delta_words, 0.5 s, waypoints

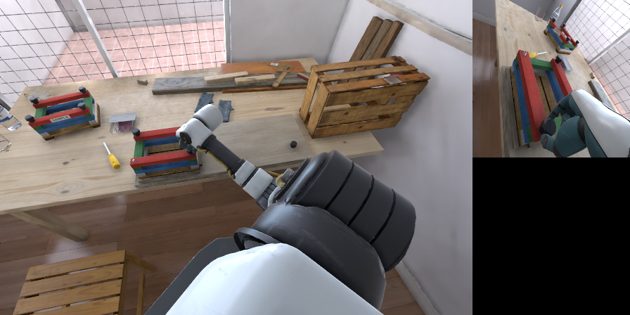R -181 632 501, 0 100 0, -85 1 53, 13, tips 14 27 124, 16 66 125, 7 45 63, -10 43 56, -22 42 51. Base. Head -51 54. Camera 793, 0 81 59, 100 0 0

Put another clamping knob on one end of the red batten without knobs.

R down 1 near 1 cw 64 close 13t504516495i502481494m500499501r500499500l501499501 B500500500
